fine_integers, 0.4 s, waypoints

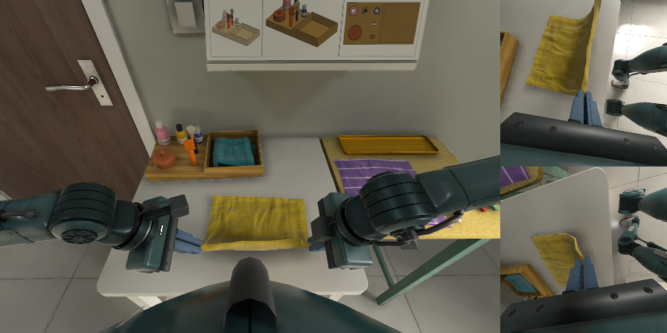R 312 -128 114, 21 21 -95, -98 0 -22, 4. L 308 109 111, 18 -48 -86, -98 0 -20, 3. Base. Head 0 46. Camera 110 0 538, 70 0 -72, 0 -100 0
31192,-12767,11360,-20332,19811,-71,378,30837,10895,11108,19625,-20601,7219,321,0,0,0,-3,7979

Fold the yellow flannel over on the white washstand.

30983,-12794,11269,-20363,19828,-57,0,30647,10894,11010,19618,-20562,7111,546,-5,4,0,0,7969
